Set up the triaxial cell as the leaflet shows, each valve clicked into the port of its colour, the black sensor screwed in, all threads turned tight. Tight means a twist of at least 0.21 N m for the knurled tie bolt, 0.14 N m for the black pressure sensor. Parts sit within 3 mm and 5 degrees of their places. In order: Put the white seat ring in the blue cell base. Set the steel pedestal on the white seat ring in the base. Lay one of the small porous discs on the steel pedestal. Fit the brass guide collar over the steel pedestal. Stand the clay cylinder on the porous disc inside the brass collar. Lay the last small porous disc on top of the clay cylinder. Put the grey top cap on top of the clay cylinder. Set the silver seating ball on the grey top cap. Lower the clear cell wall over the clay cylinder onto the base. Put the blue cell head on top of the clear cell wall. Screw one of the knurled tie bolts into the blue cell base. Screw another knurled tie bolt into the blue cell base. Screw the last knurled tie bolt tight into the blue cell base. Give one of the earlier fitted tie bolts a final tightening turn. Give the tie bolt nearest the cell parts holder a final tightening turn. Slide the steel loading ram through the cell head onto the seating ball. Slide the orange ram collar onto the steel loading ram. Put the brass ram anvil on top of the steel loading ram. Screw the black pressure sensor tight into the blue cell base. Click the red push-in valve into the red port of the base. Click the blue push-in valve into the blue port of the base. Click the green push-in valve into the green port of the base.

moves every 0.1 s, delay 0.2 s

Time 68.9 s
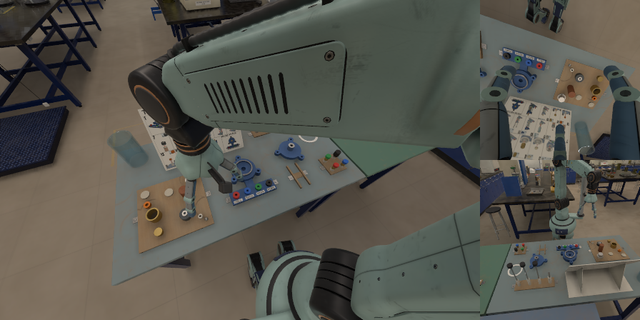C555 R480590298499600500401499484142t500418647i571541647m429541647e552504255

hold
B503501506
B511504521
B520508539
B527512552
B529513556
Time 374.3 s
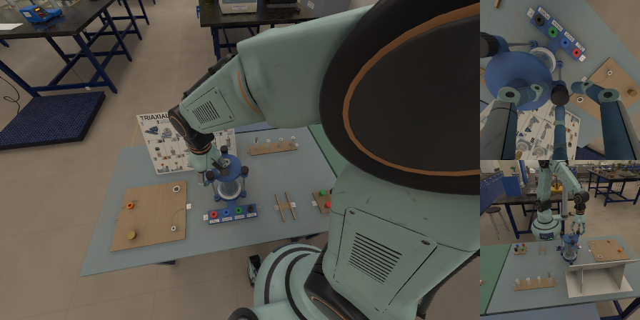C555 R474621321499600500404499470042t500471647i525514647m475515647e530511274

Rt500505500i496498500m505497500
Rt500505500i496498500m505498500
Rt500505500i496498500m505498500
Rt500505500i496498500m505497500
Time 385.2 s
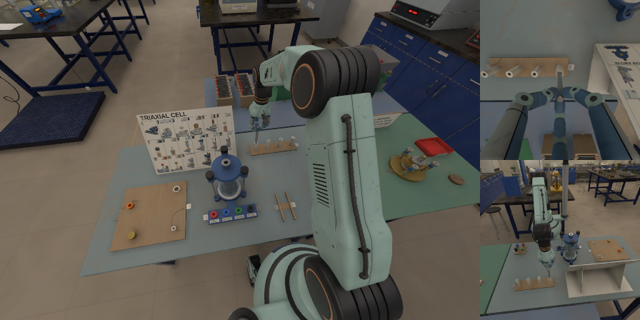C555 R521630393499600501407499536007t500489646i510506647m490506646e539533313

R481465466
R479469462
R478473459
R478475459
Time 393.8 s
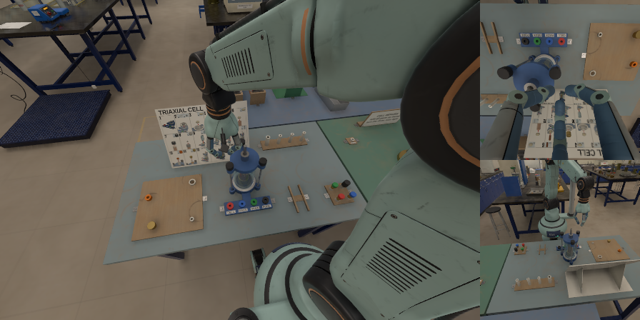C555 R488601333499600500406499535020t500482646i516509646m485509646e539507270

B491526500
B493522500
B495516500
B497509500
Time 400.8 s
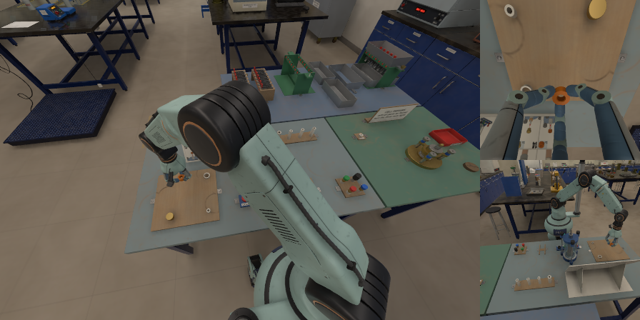C555 R441649337498600500406498535022t500483646i517510646m483510646e499537294

R543470508
R543470508
R543471508
R543470508500501499500
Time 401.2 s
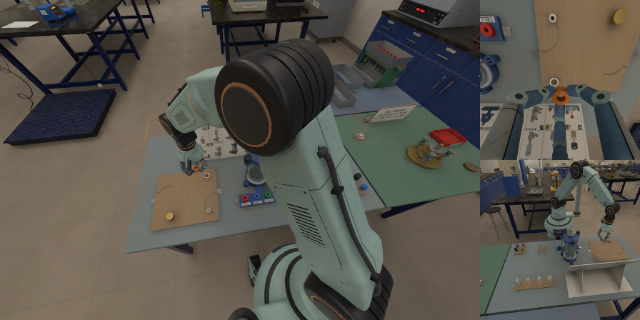C555 R460636340498600500406498535022t500483646i517510646m483510646e514525291

R543470508
R542471507
R542470508
R543470508
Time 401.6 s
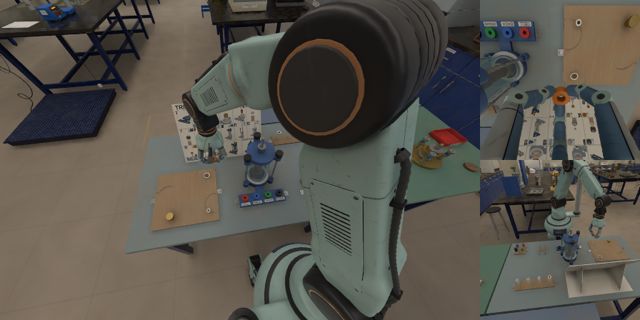C555 R479623344499600501407498536022t500483646i517510646m483510646e527516285

R543471508i490493495m510496496
R543470508
R542471508
R543471508
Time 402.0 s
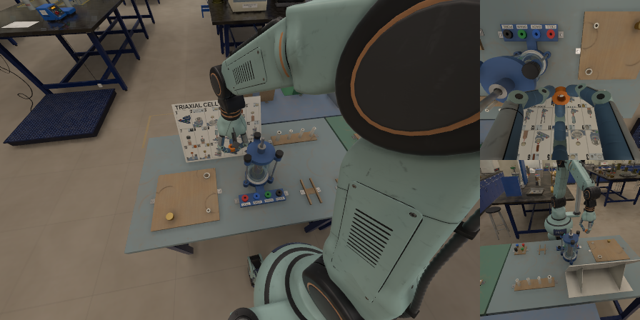C555 R498610347499600501407499536022t500483646i517510646m483510646e538510278

R542471508
R537476507
R531483506
R519493504
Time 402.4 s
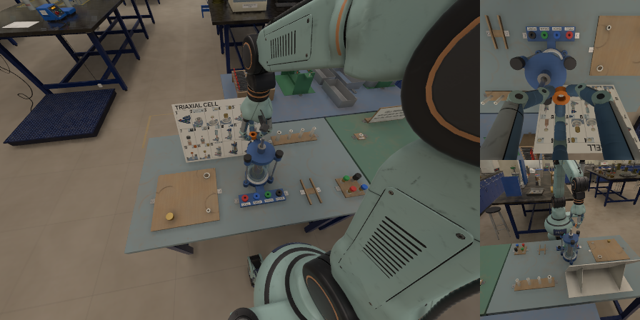C555 R516598350499600501407499536022t500483646i517510646m483510646e545508272

R509503503
R503507501
R500507500
R500504500
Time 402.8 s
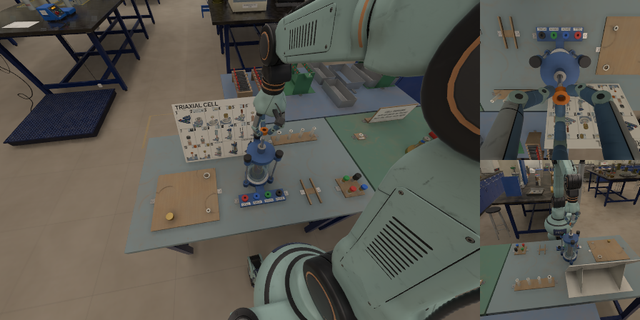C555 R522597352499600501407499536022t500483646i517510646m483510646e546507272

hold
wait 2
R500501500
R500503500
R500504500
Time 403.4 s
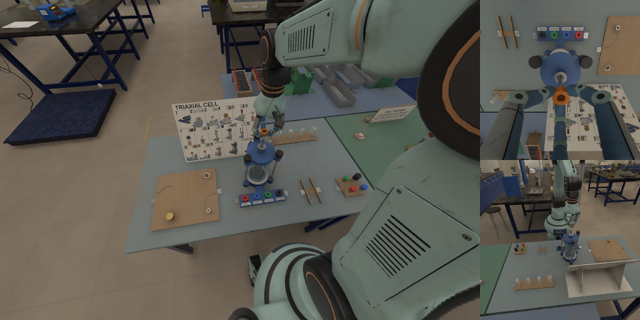C555 R522598352500600501407499536022t500483646i517510646m483510646e546508272

R500505499i489495495
R500505499
R500504500
R501504500
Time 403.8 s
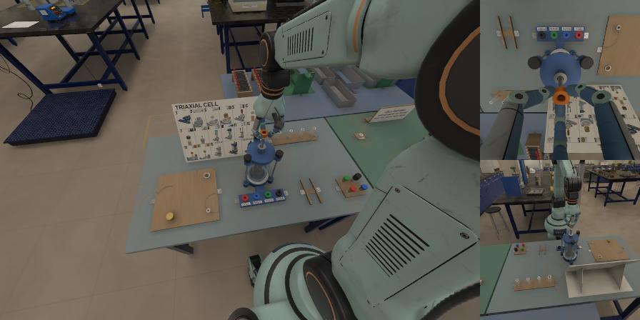C555 R522600351500600501407499536022t500483646i517510646m483510646e546508273

R501505500
R500506500
R500506500
R500506500
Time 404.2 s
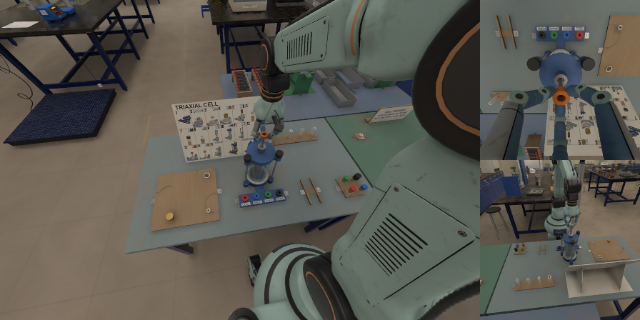C555 R522602351500600501407499536022t500483646i516510646m483510646e546508274

R500506500
R500505500
R500504500
R500504500
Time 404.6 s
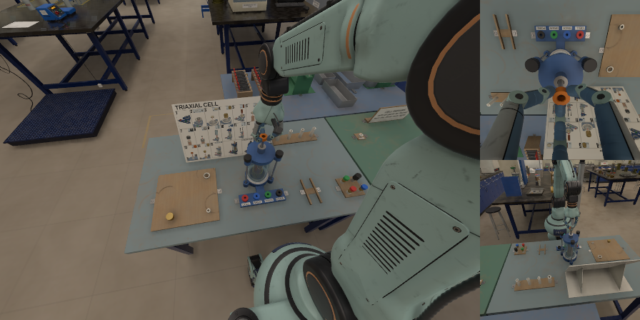C555 R522605351500600501407499536022t500483646i516510646m483510646e545508274

R500504499
R500504499
R500504499
R500504500
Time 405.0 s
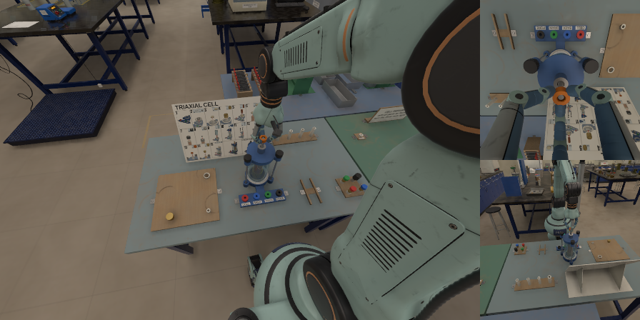C555 R522607351500600501407499536022t500483646i516510646m483510646e545508275

R500505500
R500505500
R500505500t500507497i490493495m511495495
R500505500
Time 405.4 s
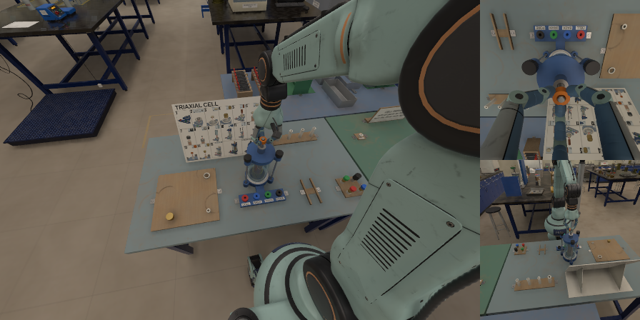C555 R522609351500600501407499536022t500483646i516510646m483510646e545509276

R500506500
R500506500
R500505500
R500505500
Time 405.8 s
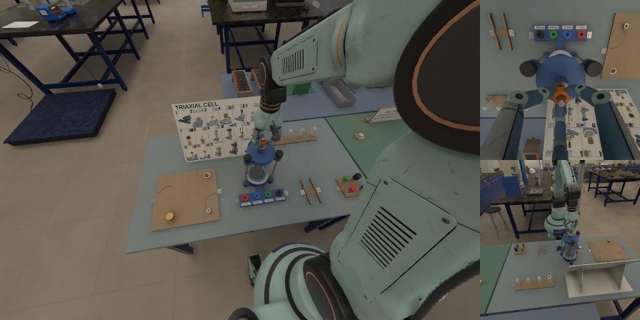C555 R522611351500600501407499536022t500483646i517510646m483510646e545509277

R500505500
R500505500
R500505500
R500505500
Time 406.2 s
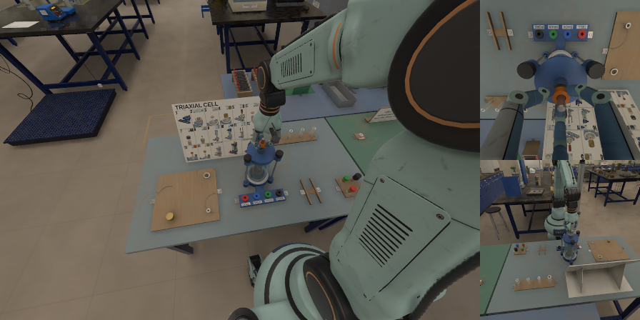C555 R522614351500600501407499536022t500483646i517510646m483510646e544509278

R500505500
R500504500
hold
hold
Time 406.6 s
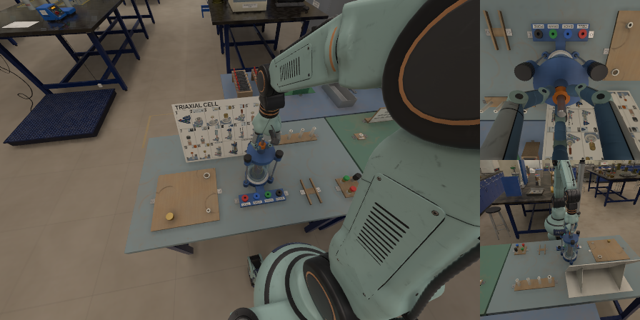C555 R522616351500600501407499536022t500483646i517510646m483510646e544510279

hold
R500500500
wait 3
Rt500504498i493497497m506497497
R500501500t500501500i499499500m501499500
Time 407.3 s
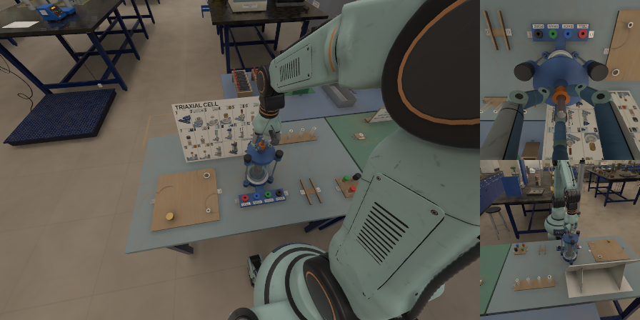C555 R522616351500600501407499536023t500482646i517510646m483511646e544510279

R500502500t500498500i501501500m499501500
Rt500496500i503502500m497502500
Rt500491500i507504500m493504500
Rt500488500i510505500m490506500
Rt500491500i507504500m494503500
Rt500496500i503502500
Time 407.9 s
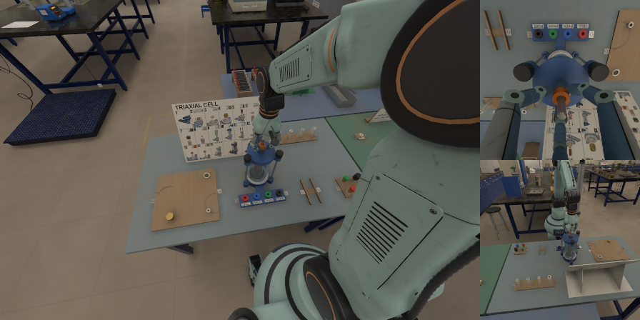C555 R522616351500600501407499536039t500473646i524514647m476514646e544510279

hold
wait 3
R500496500
R500488500
R500478500
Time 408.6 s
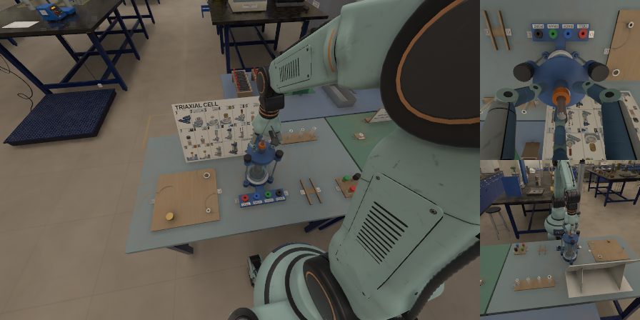C555 R522616351500600501407499536046t500469647i527516646m474516646e544510278

R500468500
R496467497
R486478493
R475495487
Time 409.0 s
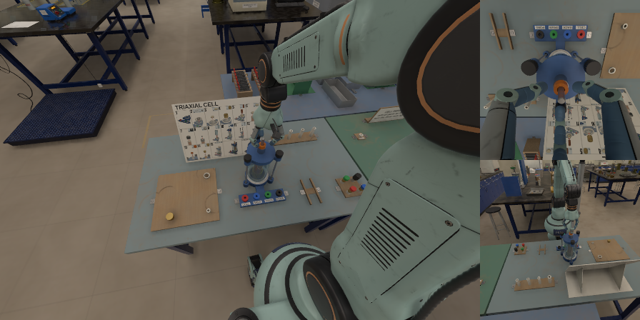C555 R522605351499600501407499536046t500469647i527516646m474516646e546508273

R465510482
R459520478
R458525477499500501500
R458526478
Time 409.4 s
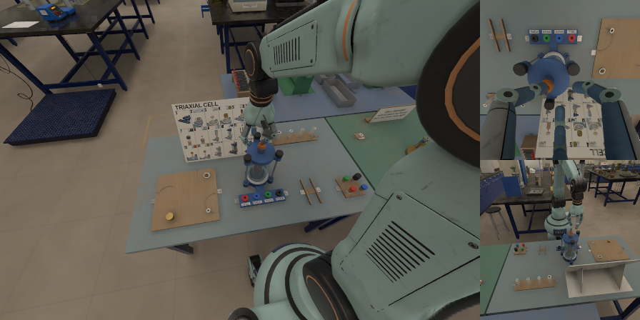C555 R510604345500600501407500536046t500469647i527516646m473515646e543508272

R458527478
R458528478
R458528477
R457528478
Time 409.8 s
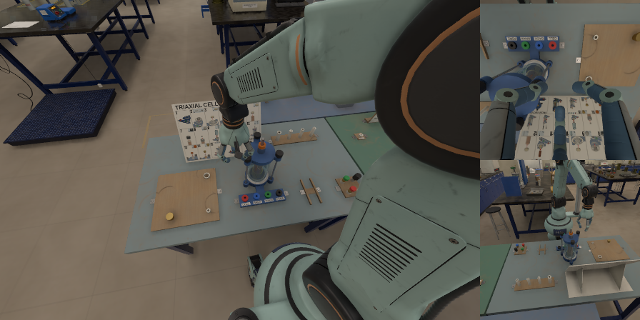C555 R491616335500600500407500536046t500469647i527516646m473515646e536510275

R458527478
R458528478
R458527478
R458527478
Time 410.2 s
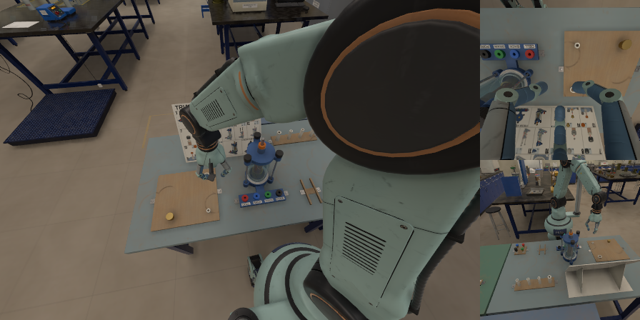C555 R473628324500600500407500536046t500469647i527516646m473515646e524514279

R458528478
R458528478
R458527478
R458528478
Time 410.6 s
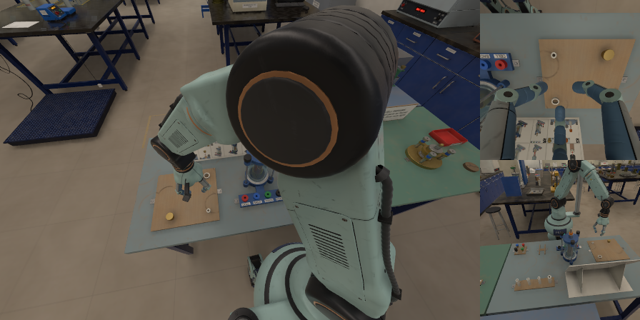C555 R454640315499600500407500536046t500469647i527516646m473515646e509522281

R459529478
R461531480
R465533482
R472532486
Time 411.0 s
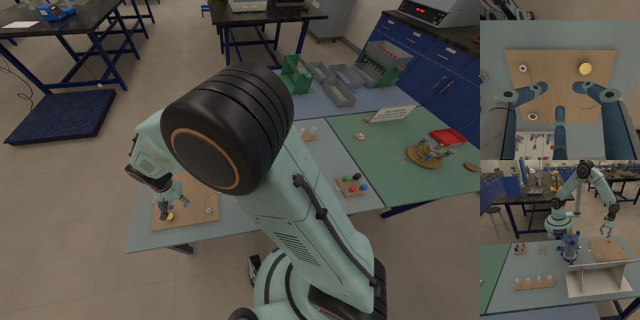C555 R436653305499600500407500536046t500469647i527516646m473515646e493533281

R483527491
R493517496
R498508498
R500502500
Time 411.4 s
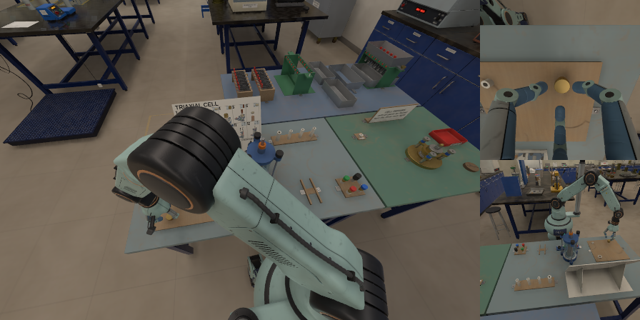C555 R426665299499600500407499536046t500469647i527516646m473515646e485542280

hold
hold
R500505500
R500510501
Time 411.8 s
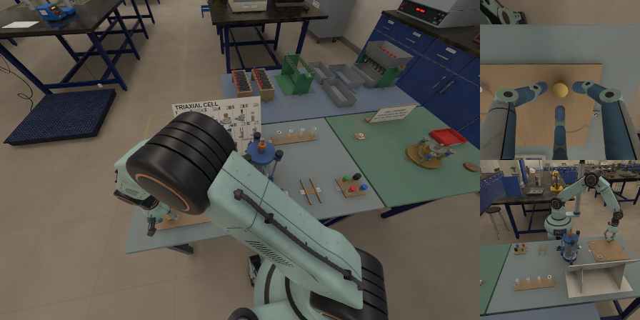C555 R425667299499600500407499536046t500469647i527516646m473515646e484542280

R500513501
R500511501
R500506500
R500502500
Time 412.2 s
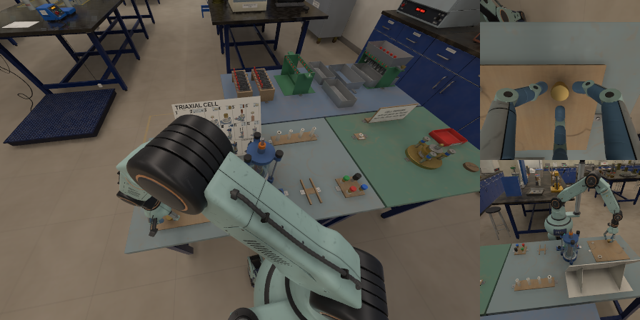C555 R425671299499600499407499536046t500469647i527516646m473515646e483545281

hold
hold
Rt500505500i496498500m503498500
hold
Rt500505500i496497500m503498500
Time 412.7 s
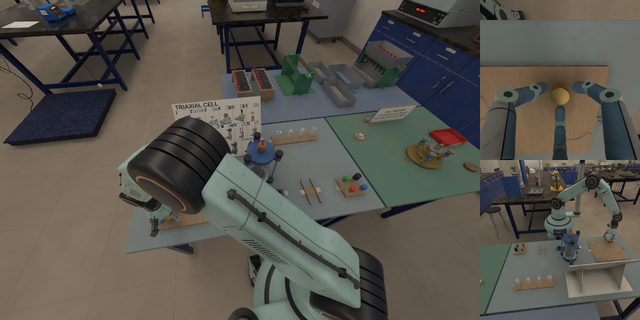C555 R425672300499600500407499536044t500470647i526515647m474515646e483546281

Rt500505500i496497500m503498500
Rt500505500i496497500m503498500
Rt500505500i496498500m503498500
Rt500499500i496498500m503498500
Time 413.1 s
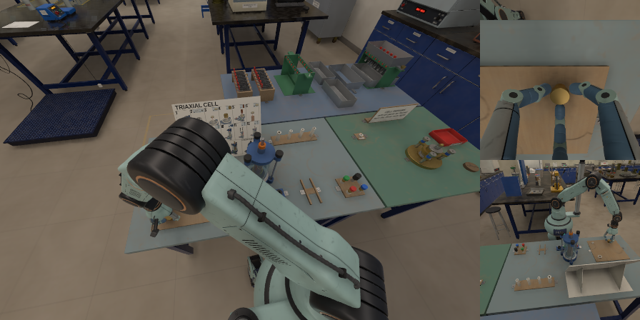C555 R425672300499600500407499536032t500477647i521512647m478513646e483546281

Rt500499500i500500499m503498501
Rm504498501
Rt500505498i494497498m504498498
Rt500509497i489494496m508496495
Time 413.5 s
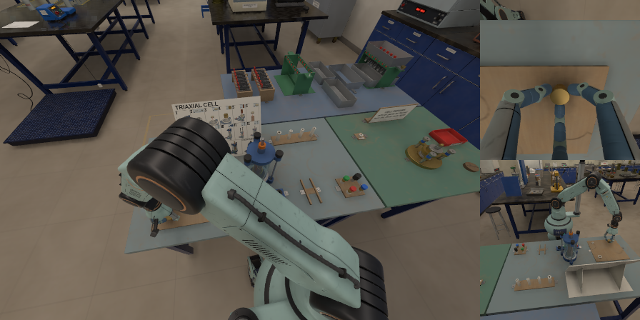C555 R425672300499600500407499536030t500477647i520512646m480511647e483546281

Rt500509497i489493496
Rm508496496
hold
hold
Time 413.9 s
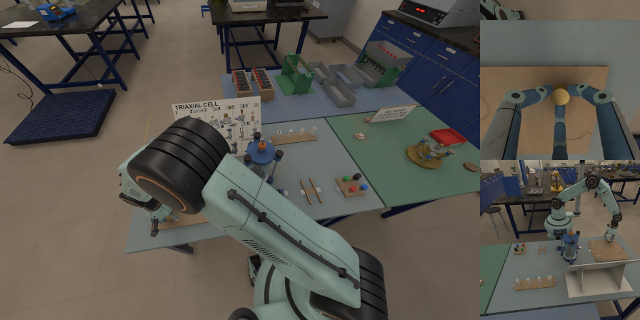C555 R425672300499600500407499536027t500479646i518511646m481511646e483546281

R502493501
R505485503
R515478508
R525473513t500508497i489493495
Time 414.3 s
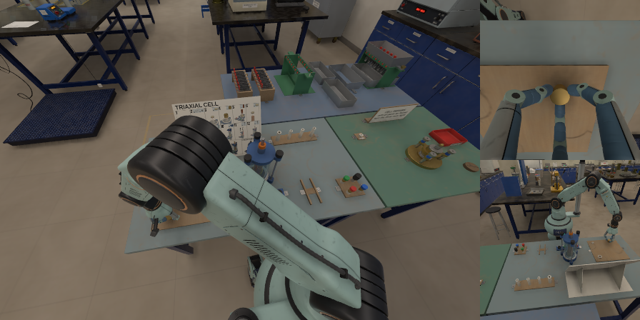C555 R426669300499600500407499536027t500479646i518511646m481511646e484543281

R532469517t500509496i488492494m509495496
R536469519t500511495i487491493m511494495
R537470519i486490493
R537470520
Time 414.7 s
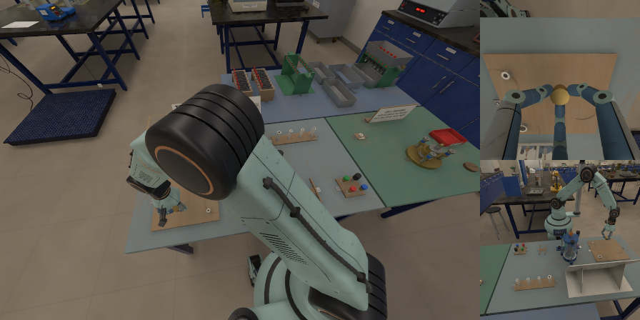C555 R439656307498600500407498536027t500479646i518511646m481511646e496532283

R537470520
R538469521
R538470520
R538469520
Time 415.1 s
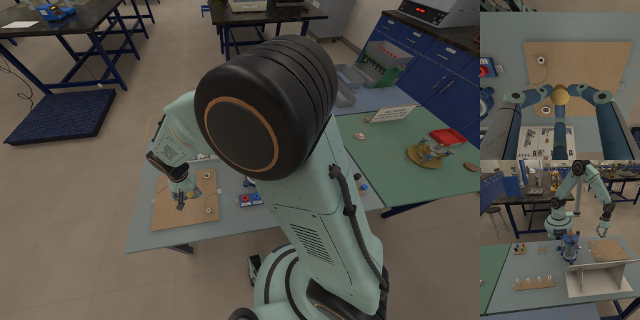C555 R456643316498600500407498536027t500479646i518511646m481511646e511521282

R537470520
R537470521501499499500
R537470520
R538469520500500499500
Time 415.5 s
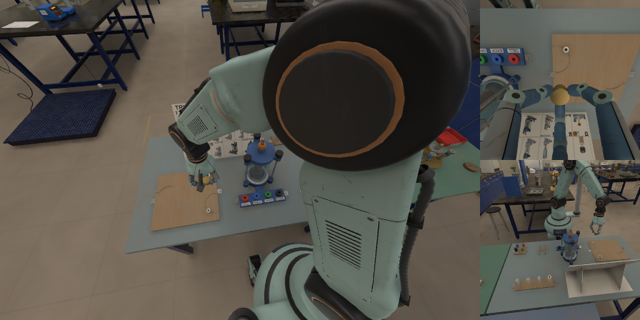C555 R472630325498600500406498535027t500479646i518511646m481511646e525514279

R538470520
R537470521
R537470521
R537470520
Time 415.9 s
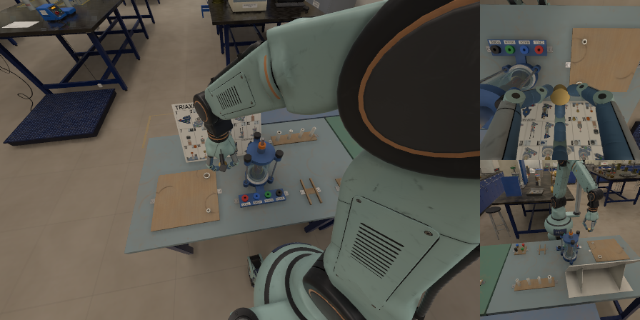C555 R489617334498600500406498535027t500479646i518511646m481511646e536510275

R537469520
R537470521
R538471521
R537471520
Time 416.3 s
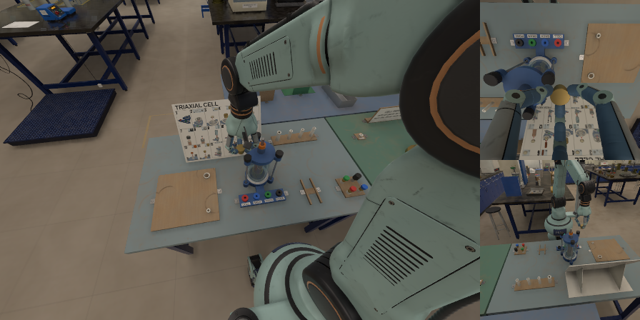C555 R505603343499600500406499535027t500479646i518511646m481511646e543507271

R533476518
R526483515
R516493510i486490492m510495496
R508503504
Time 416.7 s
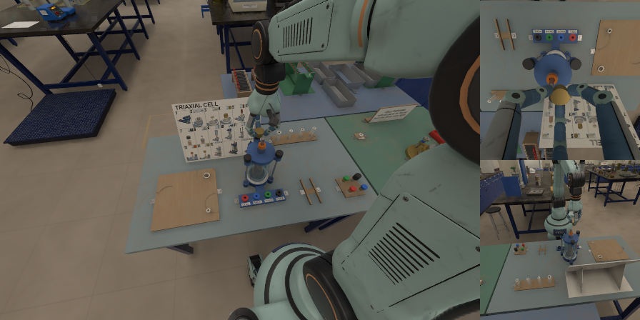C555 R520593350499600500406499535027t500479646i518511646m481511646e546507270

R502507501
R500507500
hold
hold
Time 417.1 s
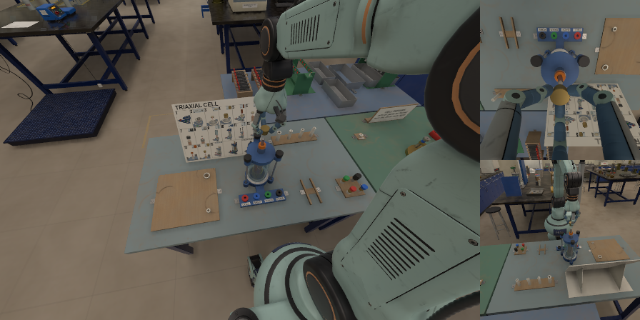C555 R522595352499600500406499535027t500479646i518511646m481511646e546507272

hold
R500501500
R500503500
R500504500
R500504499
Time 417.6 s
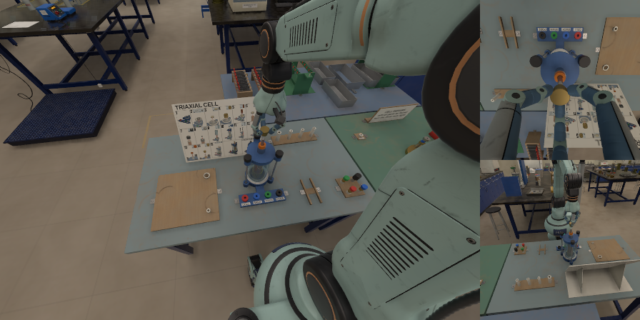C555 R522596352499600501406499535027t500479646i518511646m481511646e546507272

R500504499
R500504500
R500504500
R500504500
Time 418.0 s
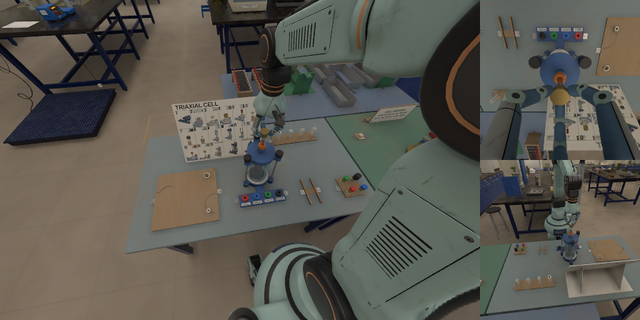C555 R522598351499600501406499535027t500479646i518511646m481511646e546507272

R500505499
R500505499i486489492
R500504500
R500504501
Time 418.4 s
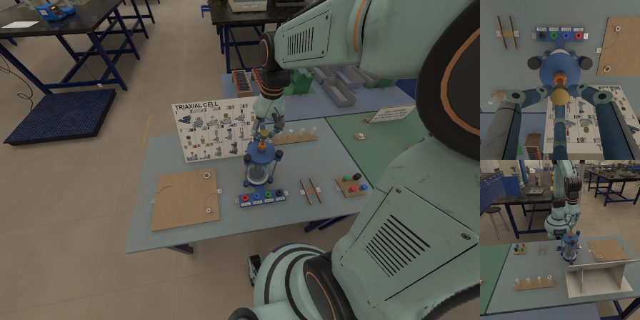C555 R522600351499600500406499535027t500479646i518511646m481511646e546508273

R500505500
R500505500
R500504500
R500504500
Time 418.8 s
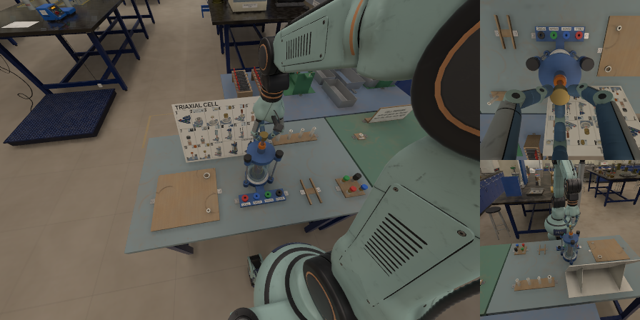C555 R522602351499600501406499535027t500479646i518511646m481511646e546508273

R500504500
R500504500
R500504500
R500504500
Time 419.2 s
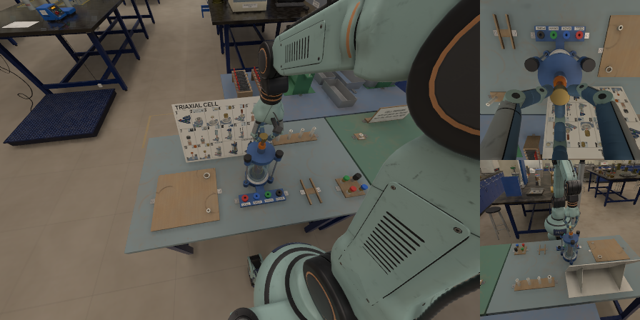C555 R522604351499600501406499535027t500479646i518511646m481511646e545508274

R500503500
hold
hold
R500500500
hold
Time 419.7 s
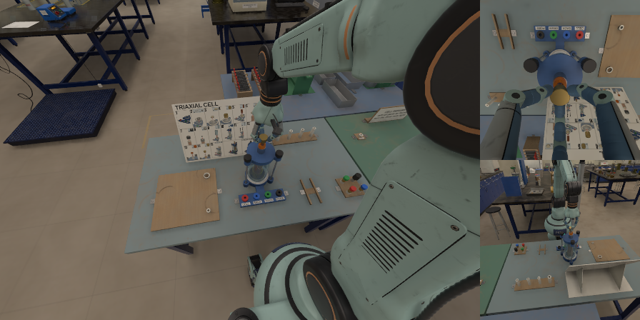C555 R522605351499600501406499535026t500479646i518511646m481511646e545508275

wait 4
Ri486488491
R500500501
R500500502
hold
hold
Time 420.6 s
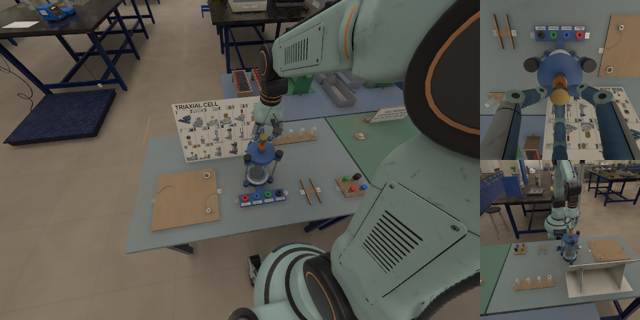C555 R522605352499600501406499535026t500479646i518511646m481511646e545508275

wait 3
R500501500t500506498i493494496m505498498
Rt500501500i499500500m501500500
Rt500498500i502501500m498501500
Rt500496500i503502500m496502500
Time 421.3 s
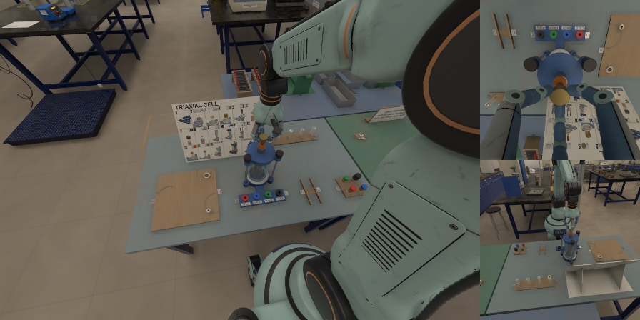C555 R522605352499600501406499535028t500478646i518512646m481511646e545508275

Rt500496500i503501500
hold
Rt500498500i502501500
Rt500498500i502501500m499501500
